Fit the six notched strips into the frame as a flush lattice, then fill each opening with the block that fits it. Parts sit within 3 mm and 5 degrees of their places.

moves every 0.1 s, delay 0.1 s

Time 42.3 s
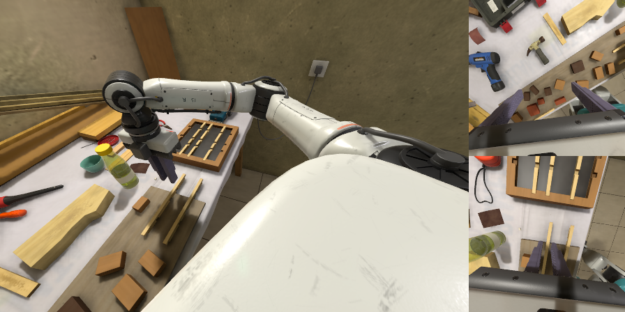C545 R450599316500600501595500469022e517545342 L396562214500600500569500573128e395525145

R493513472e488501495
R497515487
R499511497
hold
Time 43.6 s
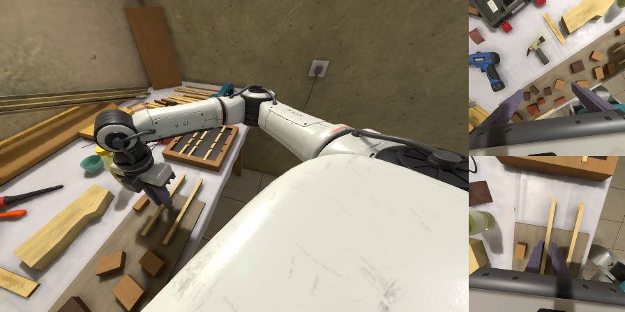C545 R448611307500600500595500470022e515550340 L396562214500600500569500573128e395525145

R500503500
hold
hold
R500500500500500500478
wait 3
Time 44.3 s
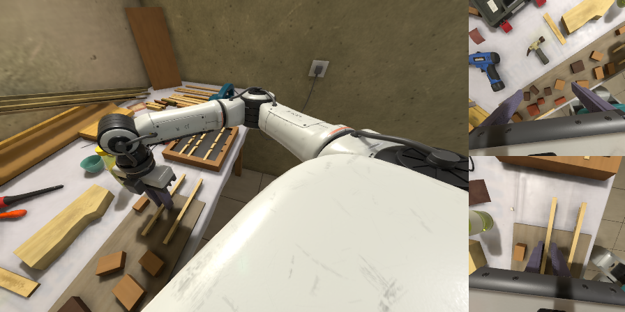C545 R448612307500600500595500470022e515550340 L396562214500600500569500573128e395525145

hold
hold
hold
hold
R500490500
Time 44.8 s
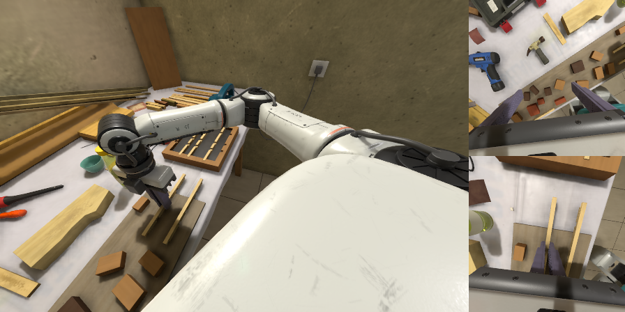C545 R448612307500600500595500470009e515550340 L396562214500600500569500573128e395525145

R501479502500499500500
R504472512500491500500
R507470524500482500500
R511478534500475500500
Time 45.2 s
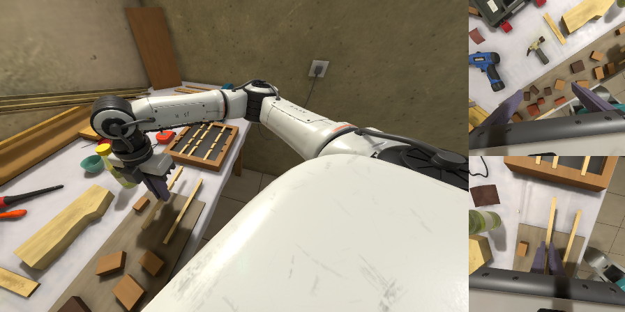C545 R449601313500600500599500484009e518545342 L396562214500600500569500573128e395525145

R513488539500471500500
R513494542500469500500
R513497542500468500500
R513499542501468500500
